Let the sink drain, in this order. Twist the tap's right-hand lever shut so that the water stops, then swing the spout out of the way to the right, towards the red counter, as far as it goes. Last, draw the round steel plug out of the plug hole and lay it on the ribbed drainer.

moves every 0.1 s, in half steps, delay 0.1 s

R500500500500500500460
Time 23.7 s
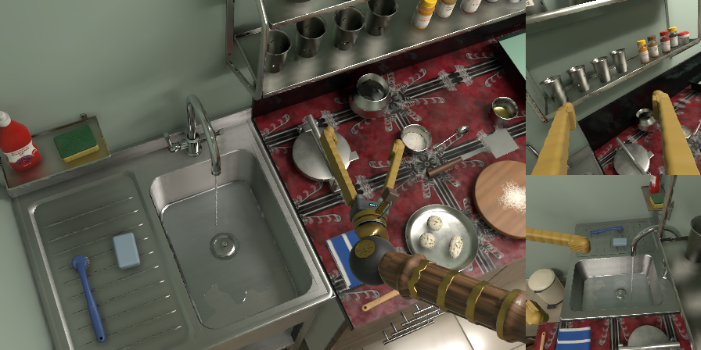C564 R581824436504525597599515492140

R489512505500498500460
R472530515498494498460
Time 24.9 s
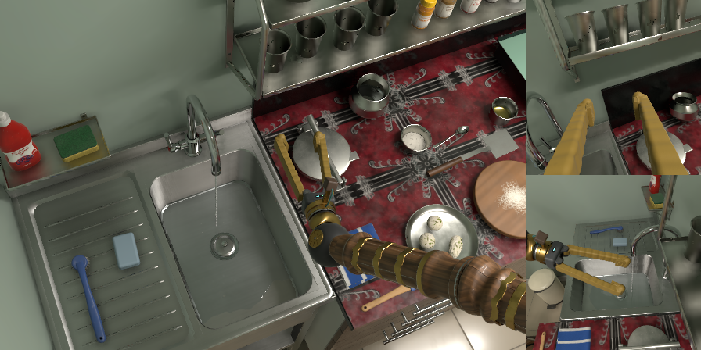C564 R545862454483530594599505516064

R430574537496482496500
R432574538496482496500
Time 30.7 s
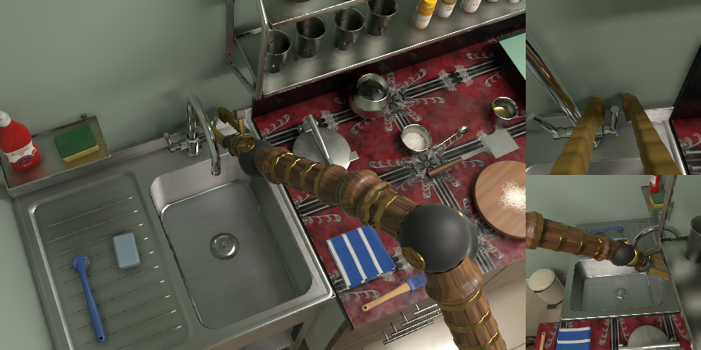C564 R495913498464561571589501545034

R540472417500500498500
R543470410
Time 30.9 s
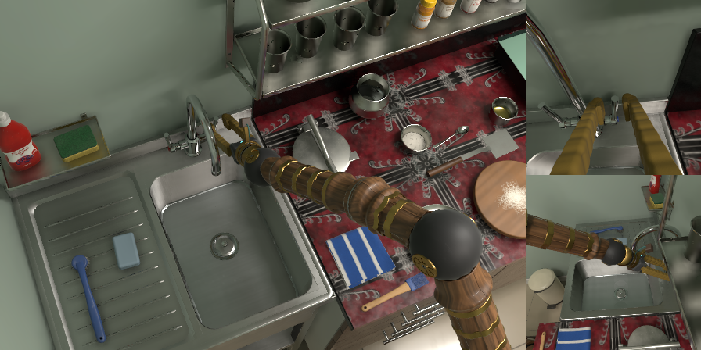C564 R499910490464560571589500545034

R543472408
R545470408
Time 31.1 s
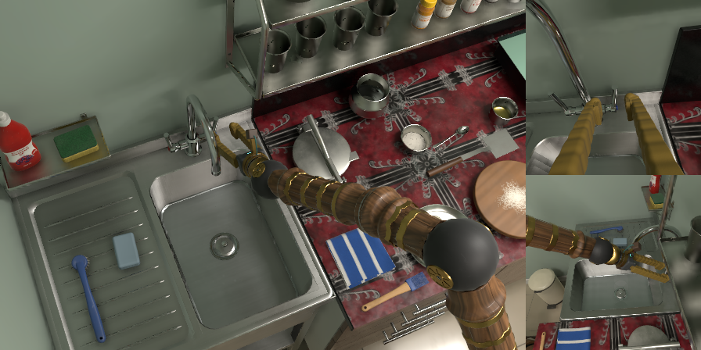C564 R503906480464560571589500545047

R545470408
R543470408496498498500
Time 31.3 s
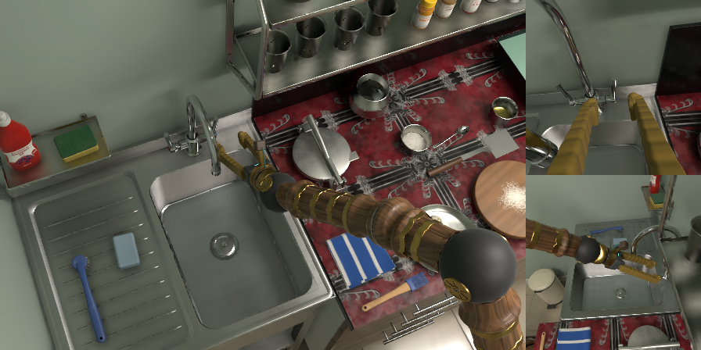C564 R508903471464560571589500545056

R543470410
R543470410
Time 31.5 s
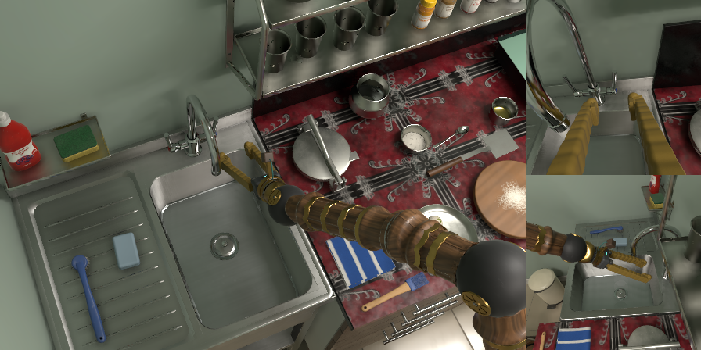C564 R513899458463560571589500546056

R537470407
R517468407498498500500
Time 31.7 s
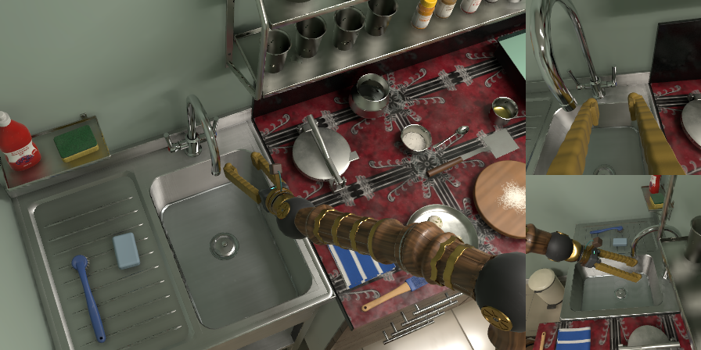C564 R516896451463560571589500546056

R494466415
R460470434
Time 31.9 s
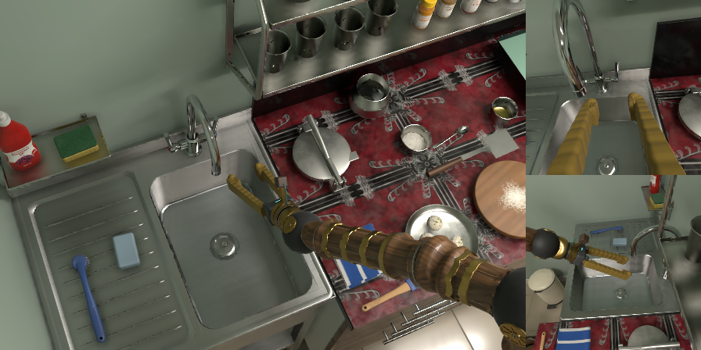C564 R518893441462560570588500547056

R436474458496500498500
R432484494
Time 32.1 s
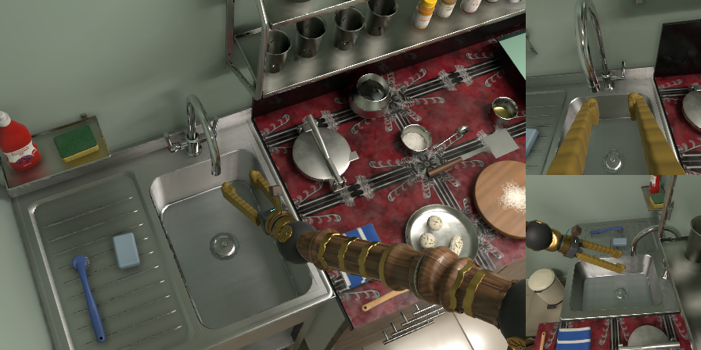C564 R513890435463561570588500547056

R443490525
R455496548
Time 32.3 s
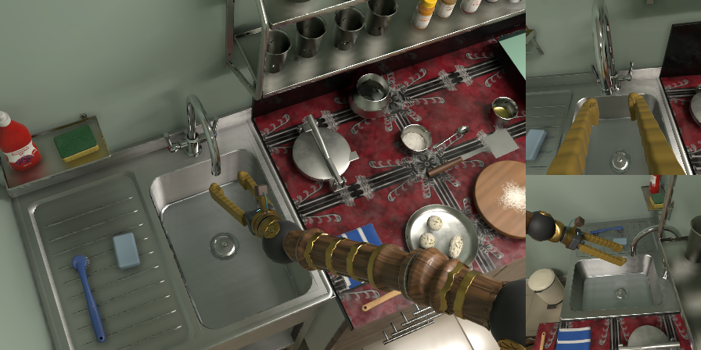C564 R506888435463562570588500547056

R465496555500498502484
R475496548502498502500
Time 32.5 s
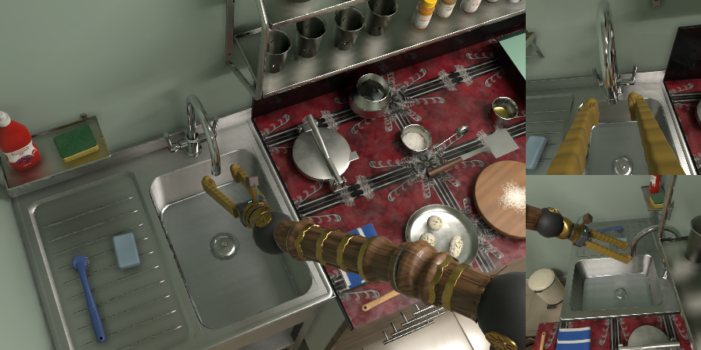C564 R501888441463562569588500547056

R483498534
R490498517
